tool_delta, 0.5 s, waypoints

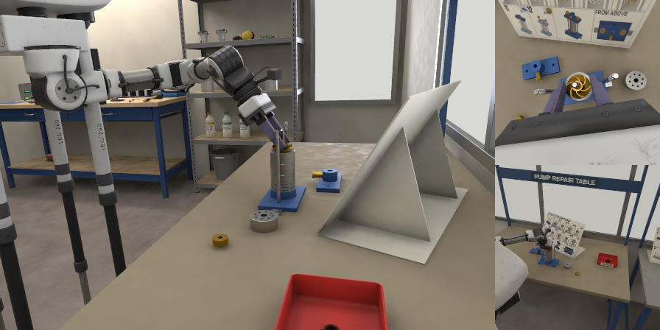R 73 178 839, 55 82 -17, -28 0 -96, 45. Base. Camera 322, -1 26 96, 100 5 0

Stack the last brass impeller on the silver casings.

R498500503500500500511 B500500500
